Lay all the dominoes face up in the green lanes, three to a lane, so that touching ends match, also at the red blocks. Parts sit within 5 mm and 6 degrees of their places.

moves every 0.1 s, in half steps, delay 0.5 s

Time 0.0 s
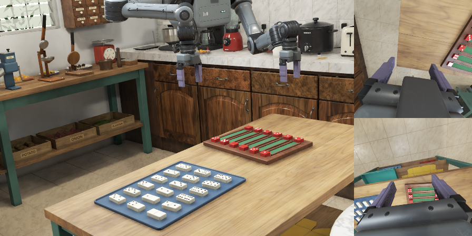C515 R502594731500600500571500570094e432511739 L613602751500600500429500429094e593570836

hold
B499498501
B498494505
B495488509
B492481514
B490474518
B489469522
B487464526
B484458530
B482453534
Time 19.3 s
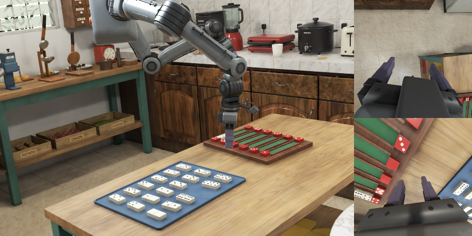C515 R531638650492600501480500402044e490519624 L560594842540591514549492413094e457583833

R477506403496532497500
R480506418498528498500
R486504438498522498500
R489502455498516498500
R493502474498510498500
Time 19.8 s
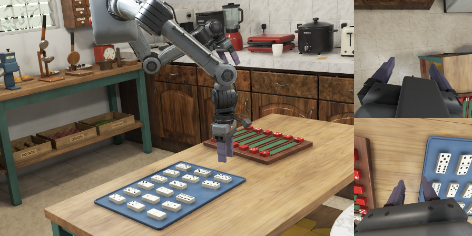C515 R524640620498600501448500415044e476516617 L560594842540591514549492413094e457583833

R497502487
hold
hold
hold
hold
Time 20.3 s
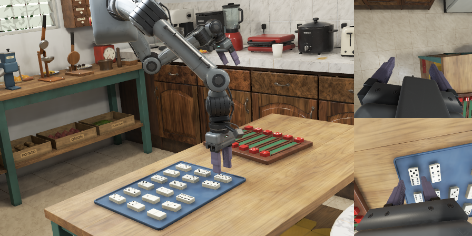C515 R520641602500600500430500429044e471515615 L560594842540591514549492413094e457583833

hold
R502510500
R502518502500500502500
R500520502
R498520500
R498518500
R500516500500500500460e515502507
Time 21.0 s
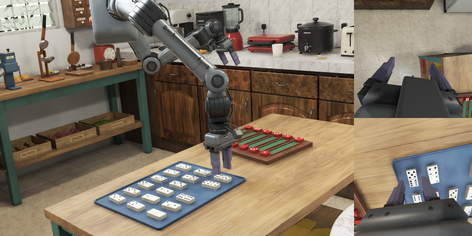C515 R520642601501600500430500429044e471515615 L560594842540591514549492413094e457583833

R502512500500500500460e513500507
R502504498500500500460
R498502498
R500500500500500500460
hold
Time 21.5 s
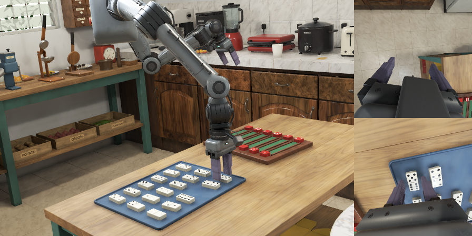C515 R520647601499600500430499429044e475518617 L560594842540591514549492413094e457583833

hold
hold
hold
hold
R500480500
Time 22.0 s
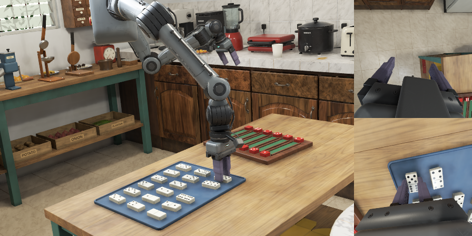C515 R520648601499600500430499429026e477519618 L560594842540591514549492413094e457583833

R502462502500498500500
R501460513500494500500
R504466529502488498500
R510474549502482498500
R513478566502474500500
R518480581502468500500
R519482588502466498500
R518482592502464498500
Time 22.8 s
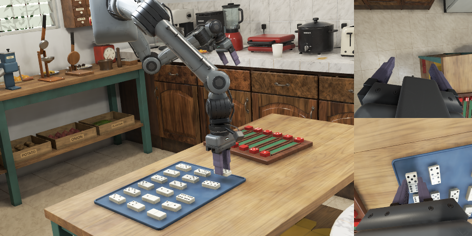C515 R520641604500600500432500426026e471514615 L560594842540591514549492413094e457583833

R518480592502464498500
R520484592504466499500
R518490592504466501500
R518494592502464500500
R520498592502464500500
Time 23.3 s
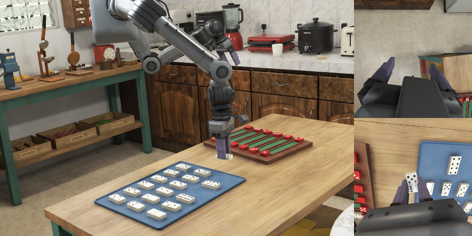C515 R524635622501600501452501412026e471513615 L560594842540591514549492413094e457583833

R518502592504464501500e552508525
R518500590504464499500
R518498590504466499500
R516502589502466500500
R518506592502464500500
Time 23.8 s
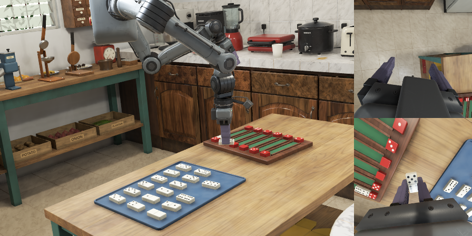C515 R529632647501600504485504401026e478515618 L560594842540591514549492413094e457583833

R520508592504464501500
R518512592504466501500
R518516590502466500500e561516562
R515518583502468500500e556512563
R516514571502472500500e545516558
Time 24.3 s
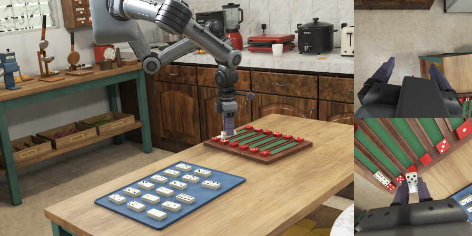C515 R534632672499600507519507402026e493518626 L560594842540591514549492413094e457583833

R511512553502478502500e531514545
R508510539502484500500
R504506521500492500500
R502502509500496500500
hold
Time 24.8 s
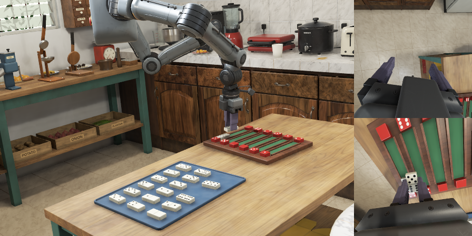C515 R539636697495600508550509414026e509523642 L560594842540591514549492413094e457583833

hold
R500500500
R500502500
hold
hold
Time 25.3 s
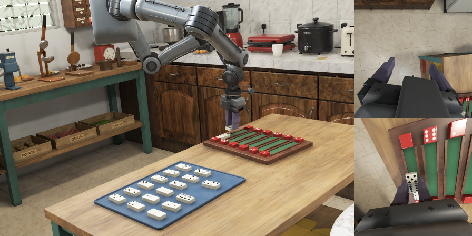C515 R541638707494599508561510421026e514525650 L560594842540591514549492413094e457583833

hold
R500514500
R498530500
R496528499
R498518498
R501508494
R501504494498500498500
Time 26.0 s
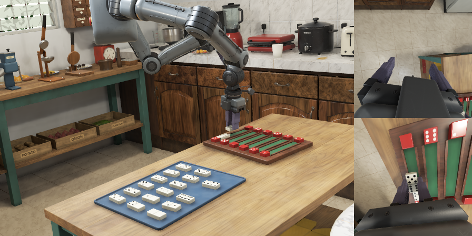C515 R541638707494599508561511422026e514525650 L560594842540591514549492413094e457583833

R501504496491500492500
R500504500484500488500
R500504500488500491500
hold
R498502500
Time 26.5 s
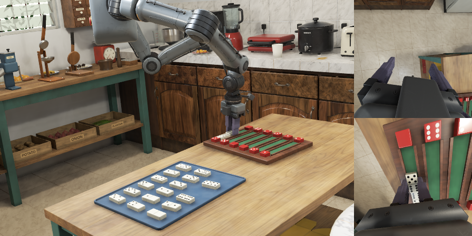C515 R541644706493599508561511421026e514528651 L560594842540591514549492413094e457583833

hold
R498502500500500500510
R498502500500500500508
hold
hold
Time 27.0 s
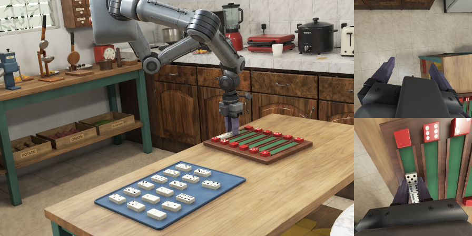C515 R541644706500600500562500421026e516529653 L560594842540591514549492413094e457583833

hold
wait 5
R502496500500500500510
R500480500
R498464498
R490462488500506500500
